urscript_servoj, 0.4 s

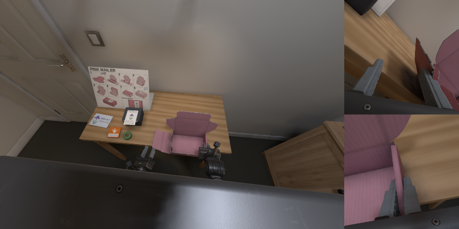R joints -17 14 -41 111 43 -40 0, 388 -174 825, 75 0 -66, -1 -100 0, 9. L joints -11 23 -71 82 66 13 64, 337 167 816, 98 -17 -7, -10 -81 58, 60. Torso joints 874. Base. Head 6 57. Camera 119 8 1557, 54 6 -84, 10 -99 0
servoj([-0.2909, 0.2482, -0.7205, 1.9427, 0.7586, -0.7064, 0.0019]) # right
rq_move(235) # right
servoj([-0.1886, 0.3935, -1.2367, 1.4311, 1.1485, 0.2297, 1.1118]) # left
rq_move(116) # left
set_torso([0.874])
set_base([0.000, 0.000, 0.0000])
set_head([0.1034, 0.9948])

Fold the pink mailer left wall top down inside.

servoj([-0.2873, 0.2481, -0.7197, 1.9357, 0.7552, -0.7129, 0.0020]) # right
rq_move(255) # right
servoj([-0.2150, 0.1837, -1.1860, 1.4088, 1.1896, 0.2975, 1.3646]) # left
rq_move(109) # left
set_base([0.000, 0.000, 0.0003])
set_head([0.1004, 0.9942])
